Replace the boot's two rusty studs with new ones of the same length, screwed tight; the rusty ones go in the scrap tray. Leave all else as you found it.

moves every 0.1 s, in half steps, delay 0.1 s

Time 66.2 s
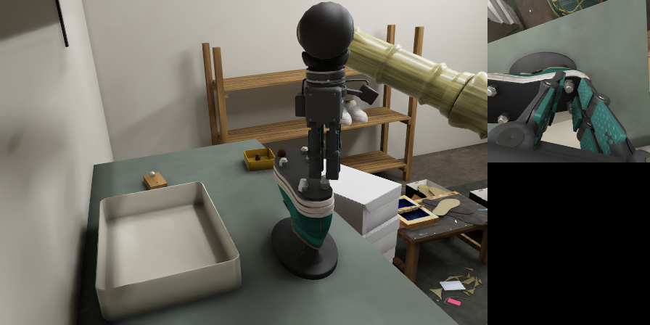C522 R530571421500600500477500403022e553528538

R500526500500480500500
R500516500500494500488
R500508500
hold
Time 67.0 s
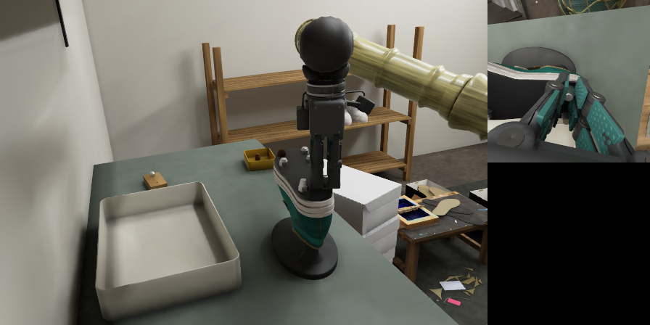C522 R530576421500600500486500401012e552532538

R499500498500592500500e514468499
R499500498501602502500e517466502
R499500498501606502500
R499500498500608500500e520458496
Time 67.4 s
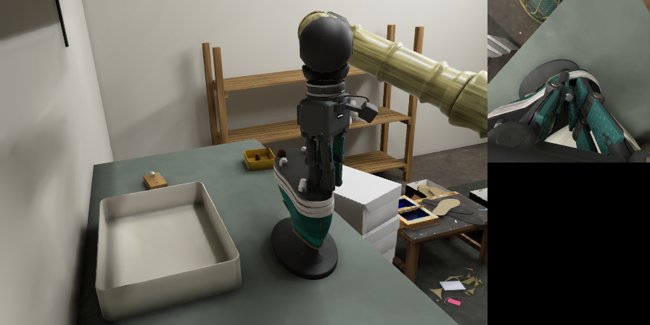C522 R530576421500600500426500433012e554526538

R499500498500610500500e520460496
R499500498501610502500e519460495
R499500498501610502500
R499500498501610502500e522454492
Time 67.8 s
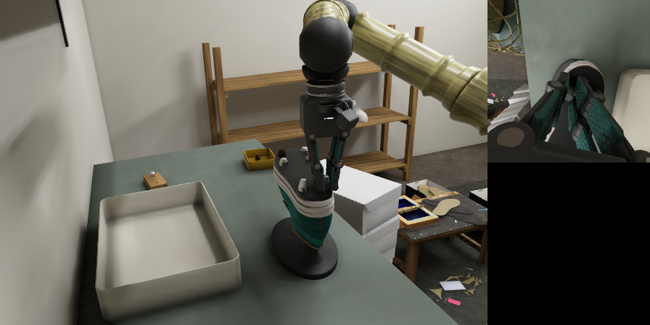C522 R530576421500600500400500508012e559518537

R499500498500610500500
R499500498500610500500e525454490
R499500498501610502500e524456488
R499500498501610502500
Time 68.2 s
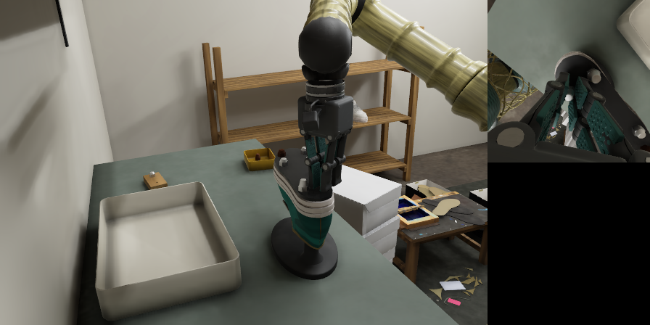C522 R530576421500600499438501579012e564508535

R499500498501610502500e527450483
R499498498501608502500
R499498498500610500500e532450479
R499498498501612502500e532450476
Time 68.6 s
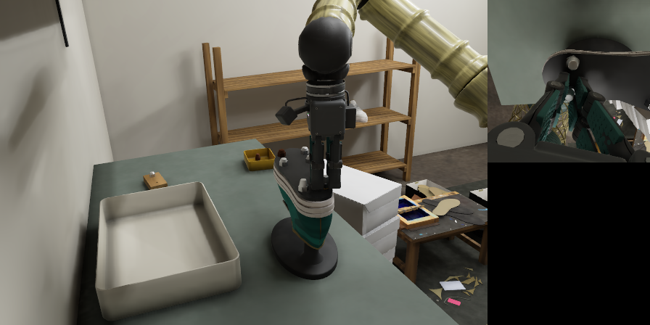C522 R530576420500600499516501599012e570497532

R499498498501614502500
R499498498501610502500e536442468
R499498498501594502500
R499498498500556500500
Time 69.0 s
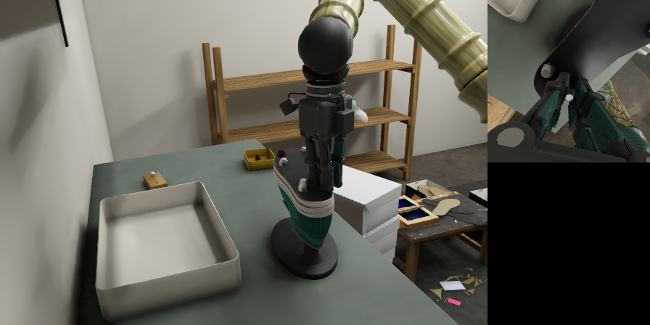C522 R530576420500600499583500555012e577486526

hold
R499498498500502500500
hold
R499498498501498502510
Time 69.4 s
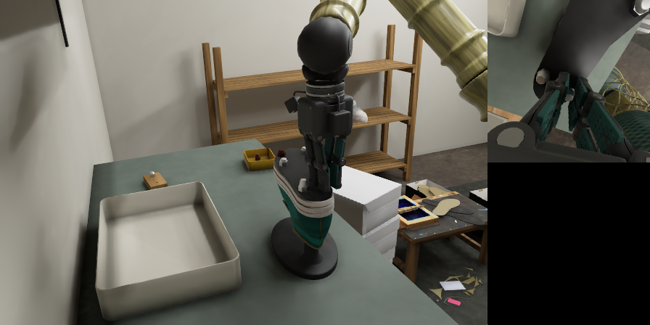C522 R530576420500600499591500541012e580482523

hold
hold
hold
R501496502500496500500
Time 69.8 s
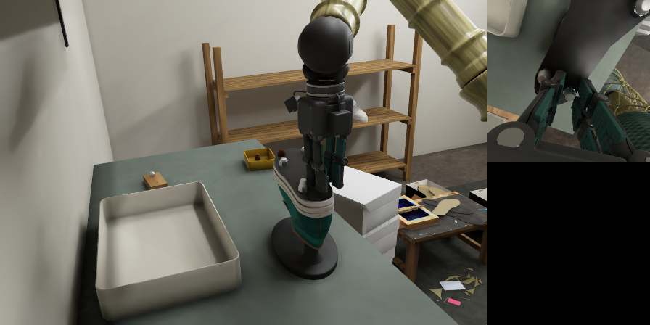C522 R530576420500600500591500541022e580481523

R503478500500484500500e499510514
R502464499499462498500e495518519
R500476500499428498500e481534524
R499494498500398500500e466552528
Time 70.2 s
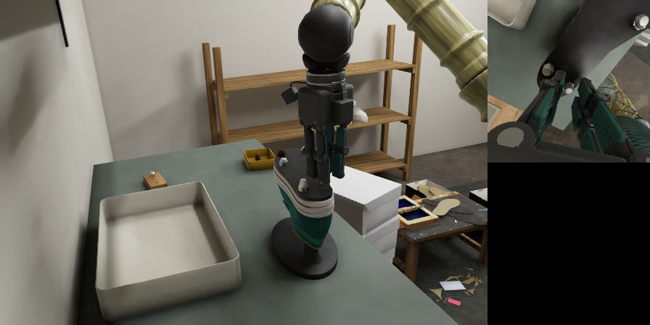C522 R530571420500600499580500560022e580483525

R499502498500388500500e460558527
R500500500500388500500e462556523
R502500499500390500500e465552521
R502500499502390499500e466552518
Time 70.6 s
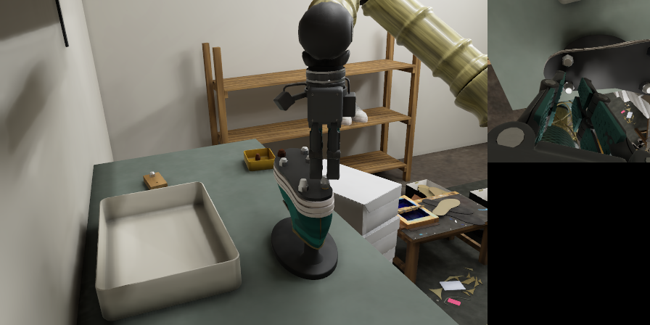C522 R530571420499600499510501599022e572494531

R499502498502388499500
R499502498499390498500e470548514
R502500499499388498500e470552514
R500500500500390500500e472548510
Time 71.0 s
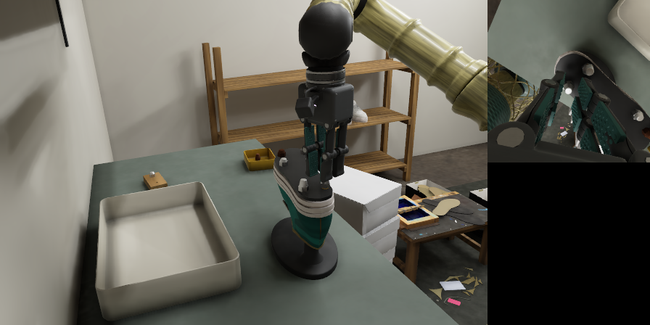C522 R530571420500600499433500574022e566505535

R500500500500392500500e474544506
R502500499500394500500e475542505
R502502499500394500500e475544505
R499502498500394500500
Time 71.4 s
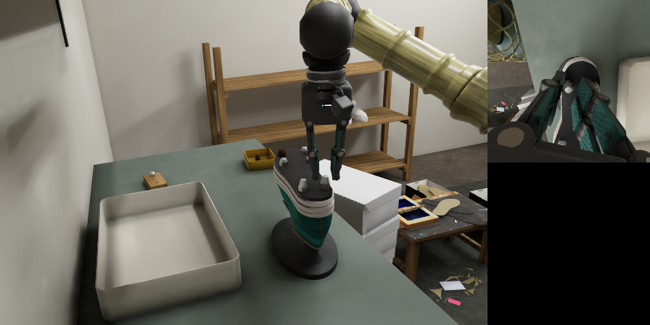C522 R530571420500600499400500502022e560515537

R500500500502394499500e477540501
R502498499502394499500
R499500498500394500500e477544501
R499500498500394500500
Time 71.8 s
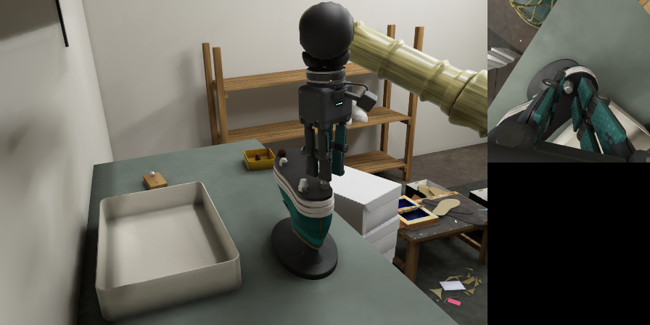C522 R530571420500600500429500430022e555524537

R500504500499398498500e482540500
R502514499500424500500
R502528499500458500500e487532500
R502526499500482500500
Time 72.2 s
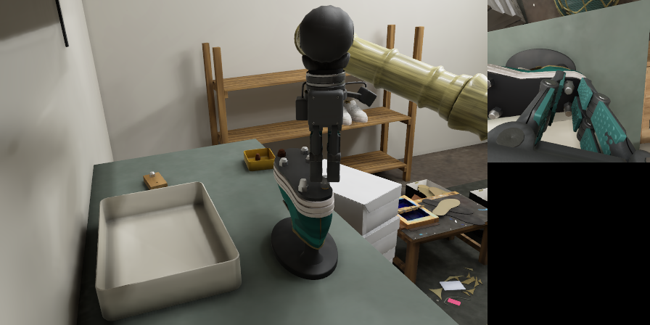C522 R530573420500600499485499401022e551532538

R500516500500494500488
R500506500
hold
hold
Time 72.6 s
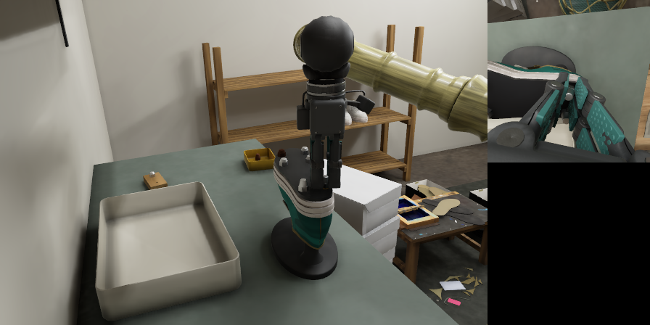C522 R530576421500600499491499400012e550535538

R499502498500504500500
R499502498500534500500
R499502498500572500500e510476500
R499502498500594500500
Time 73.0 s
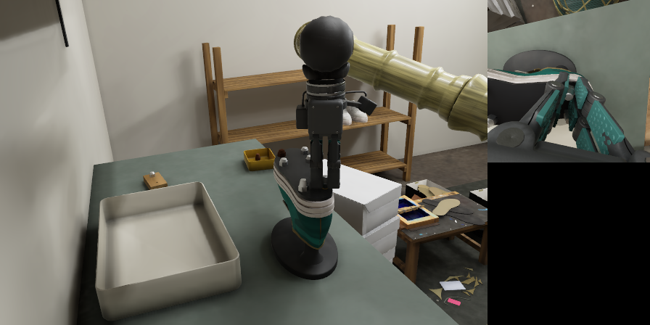C522 R530576421500600499473499404012e551534538

R499502498500602500500e516466500
R499502498501606502500e516466500
R499502498501604502500
R499502498500606500500e519462498
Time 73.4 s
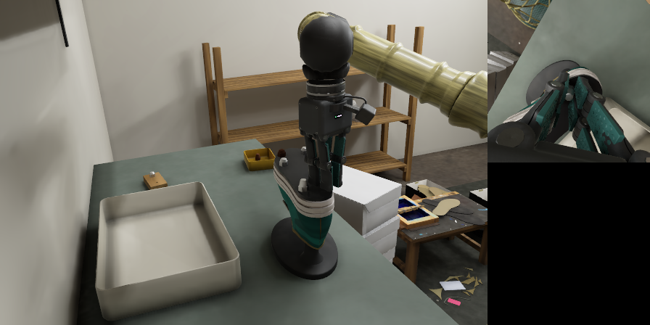C522 R530576421500600500414500448012e554527538

R499500498500610500500
R499500498500610500500e519460495
R499500498501610502500
R499500498501610502500e522458492
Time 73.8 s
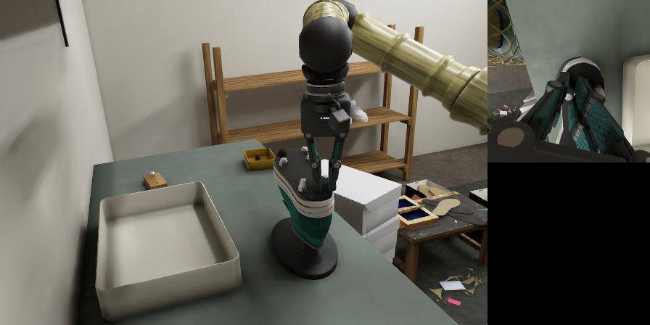C522 R530576421500600499404501527012e558518537

R499500498501610502500
R499500498500610500500e524456491
R499500498501610502500e522456489
R499500498501610502500
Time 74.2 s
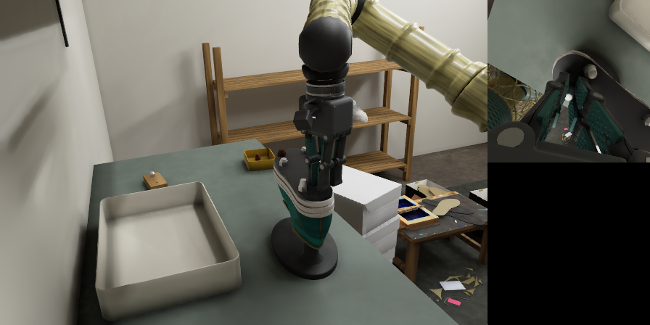C522 R530576420500600499454501589012e564509536

R499500498501610502500e527452486
R500500500501608502500
R500500500500608500500e530450480
R500500500501608502500e529452479
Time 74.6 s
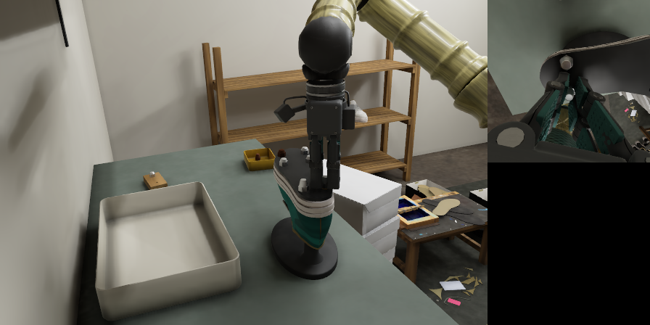C522 R530576420500600500534500594012e569498532

R500500500501606502500
R500500500500600500500e532450473
R500500500500566500500
hold
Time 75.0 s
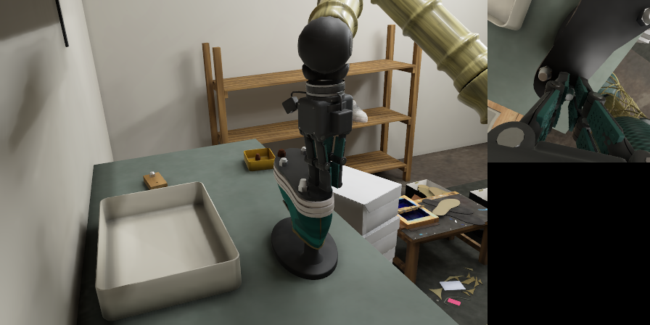C522 R530576420500600499589500545012e576487527

hold
hold
R500500500501500502510
hold
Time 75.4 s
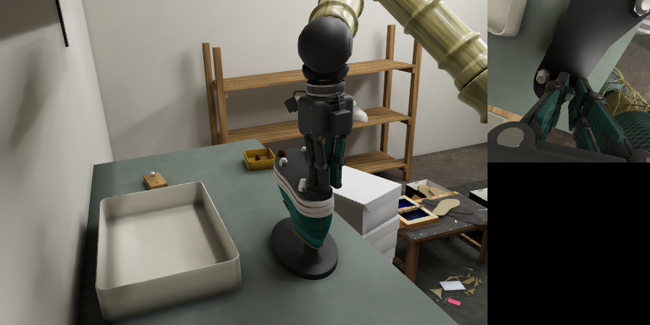C522 R530576420500600499591500542012e577486526

hold
hold
R500492497500492500500
R500472497500478500500e499508508
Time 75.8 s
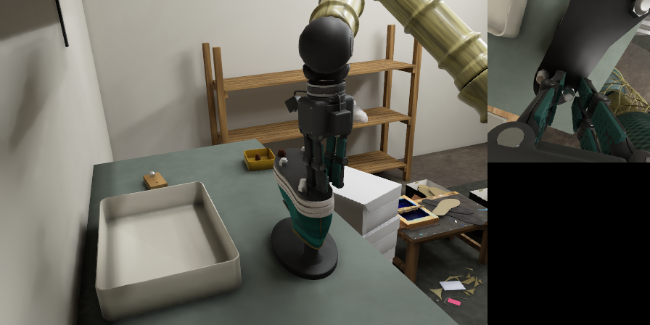C522 R530576421500600500591501542022e577485526

R500466500500454500500e491522518
R500482500499420498500e478538523
R500498500500398497500e467550522
R499502498502390499500e463554521
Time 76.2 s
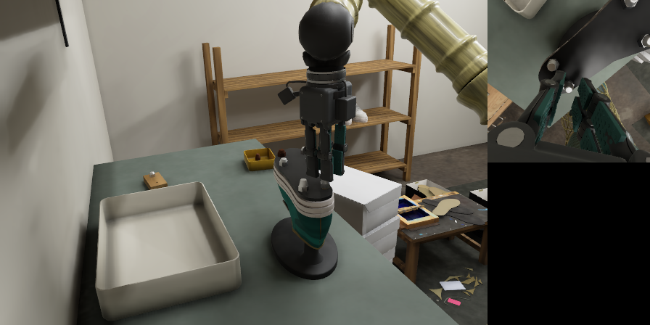C522 R530571420500600499563501577022e575490529

R499500498500388500500
R502500499500390500500e468550518
R502500499500390500500
R500502500499388498500e469552513
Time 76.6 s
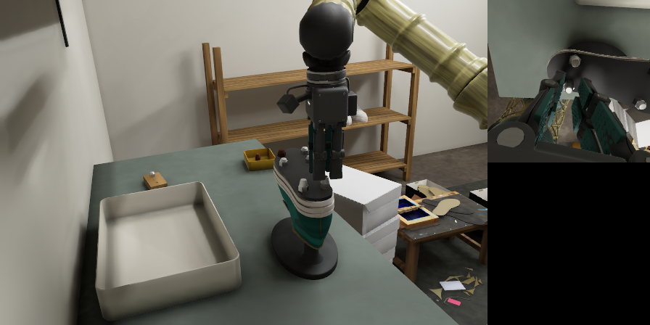C522 R530571420500600500485500599022e568501534

R500500500499388498500e469554513
R500500500500390500500
R499500498500394500500e474542503
R502500496500396500500e473546504
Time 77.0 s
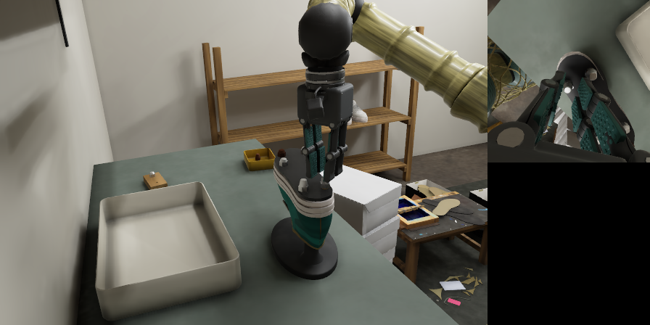C522 R530571421500600499417500556022e562511537

R500502500500396500500
R500500500500394500500e478540502
R502500499502394499500e474544500
R499500498502394499500
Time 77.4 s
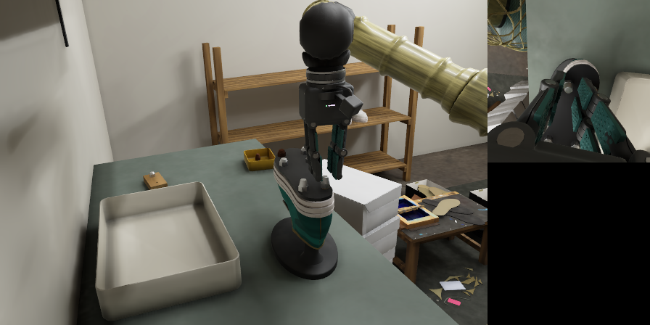C522 R530571420500600499402500480022e557520538

R499500498500394500500e479540499
R502500499500394500500
R500502500500396500500e480540498
R500504500500400500500e480542498
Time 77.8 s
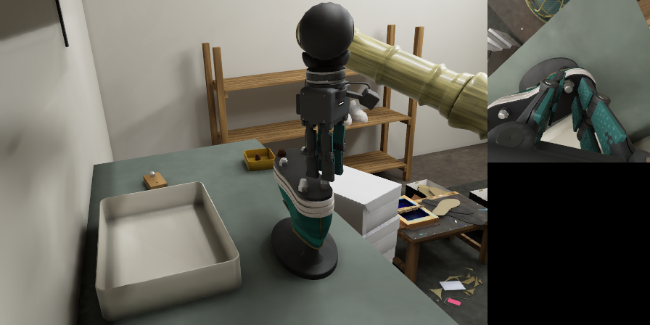C522 R530571421500600500446500416022e553529537

R502516499500426500500
R502526499500460500500
R502526499500482500500
R499516498500496500488
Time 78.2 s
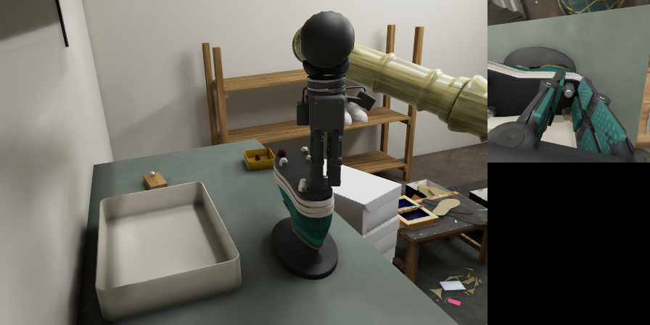C522 R530575420500600500490500401022e549536538

hold
hold
R499500498500500500500
R499500498500506500500e499502498
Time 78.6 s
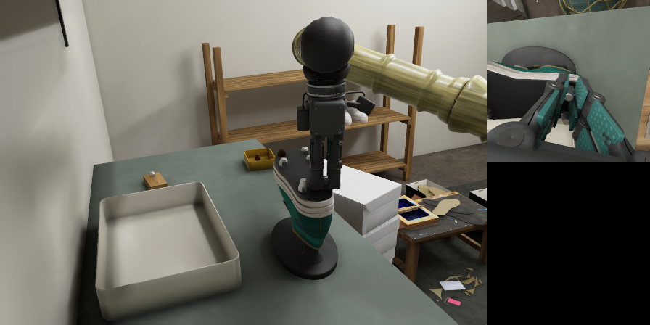C522 R530576421500600500490500400012e549537538

R499500498500538500497e503494500
R499500498500574500500
R499500498500596500500e515466503
R499500498500602500500e515468503
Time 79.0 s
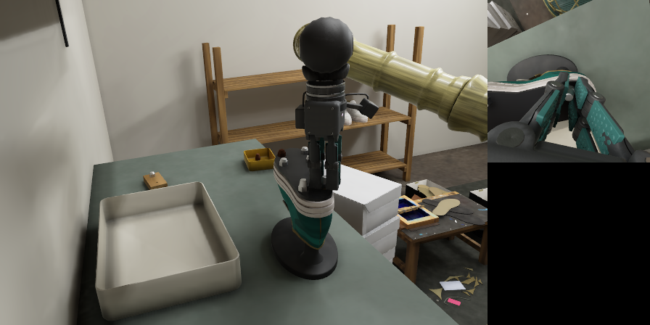C522 R530576421500600500455500410012e550535538

R499500498501606502500e516464500
R499500498501606502500
R499500498500606500500e519460498
R499500498500610500500e517464499
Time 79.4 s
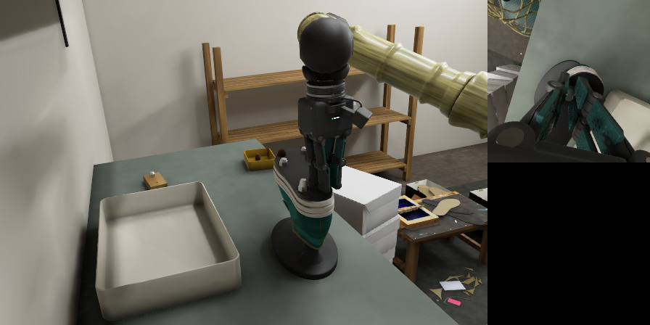C522 R530576421500600500405500468012e554527538

R499500498501612502500
R499500498501610502500e522456495
R499500498501610502500e520462496
R499500498501610502500
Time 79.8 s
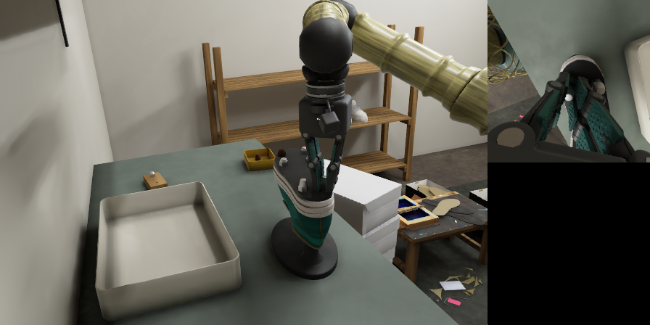C522 R530577420500600500412500547012e558518537

R499500498501610502500e523456494
R499500498501608502500
R499500498500610500500e525454490
R499500498501610502500e525454490
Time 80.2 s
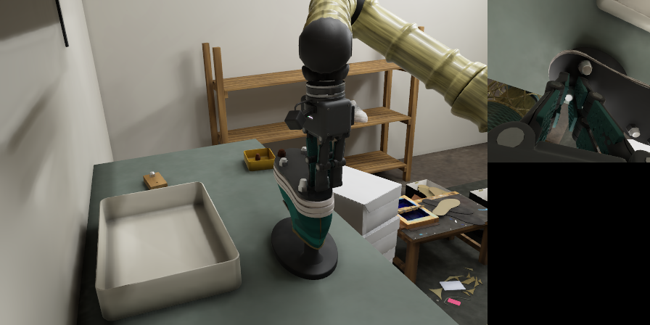C522 R530577420500600500475500597012e563509535

R499500498501610502500e525454487
R500498500501608502500
R500498500501608502500e532450482
R500498500501606502500
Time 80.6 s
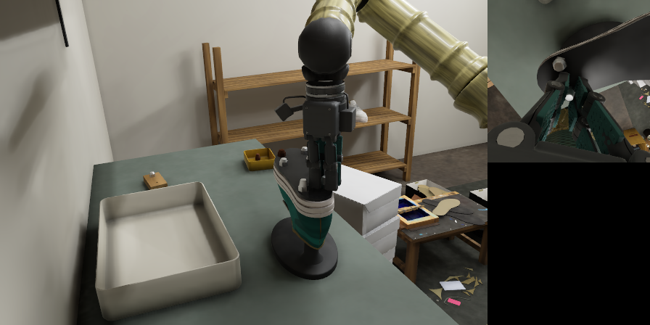C522 R530577420500600500554500584012e569499532

R500498500500598500500e529454479
R500498500501560502500
R500498500501522502500
hold
